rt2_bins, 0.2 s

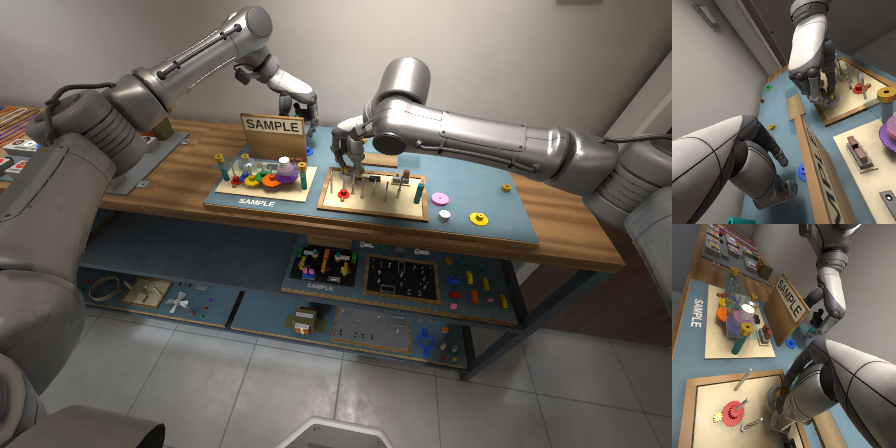R 656 70 913, 0 0 -100, 69 73 0, 3, tips 18 37 122, 19 66 123, 7 47 73, -10 44 65. L 770 206 933, 0 0 -100, -26 97 0, 12, tips 15 -31 134, 16 -71 135, 7 -47 80, -11 -43 71. Base. Camera 135 13 1296, 67 11 -74, 16 -99 0

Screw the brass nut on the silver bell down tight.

0 128 127 128 128 128 76 255 126 113 138 125 142 139 128 128 128 128 128 129 128 128 128 128 128 128 226 128 128 128 128 128 128 128 128 128 128 128 128 128 128 128
